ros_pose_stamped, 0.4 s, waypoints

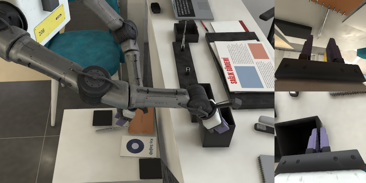R 806 -110 861, 59 23 -78, 36 -93 0, 6. L 332 66 538, -46 -24 -86, 48 -88 0, 35. Base. Camera 782 -916 1707, -25 70 -67, 94 35 1
right_pose: {position: {x: 0.8062, y: -0.1099, z: 0.8610}, orientation: {x: -0.927, y: -0.173, z: -0.327, w: 0.061}}
right_gripper: {position: 0.0059}
left_pose: {position: {x: 0.3322, y: 0.0663, z: 0.5376}, orientation: {x: 0.934, y: 0.237, z: -0.260, w: 0.064}}
left_gripper: {position: 0.0349}
base: {forward: 0.0000, left: 0.0000, turn_left: 0.000}

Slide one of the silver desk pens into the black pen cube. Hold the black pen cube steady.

right_pose: {position: {x: 0.8065, y: -0.1099, z: 0.8610}, orientation: {x: -0.927, y: -0.173, z: -0.327, w: 0.062}}
right_gripper: {position: 0.0000}
left_pose: {position: {x: 0.3495, y: 0.0754, z: 0.4955}, orientation: {x: 0.933, y: 0.234, z: -0.265, w: 0.065}}
left_gripper: {position: 0.0258}
